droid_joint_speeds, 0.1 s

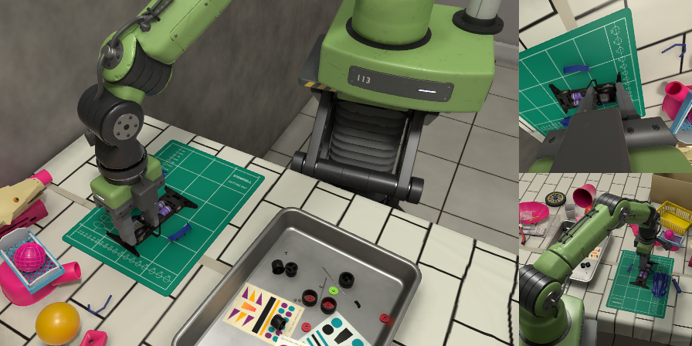R joints 33 77 -8 61 -11 42 -99, 441 -305 32, -1 0 -100, 94 -33 -1, 38. Torso joints 208. Camera 863 32 630, -69 -22 -69, -32 95 1

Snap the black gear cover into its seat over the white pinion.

[-0.02, -0.12, 0.00, 0.06, -0.01, 0.06, 0.01, 0.54, 0.000]
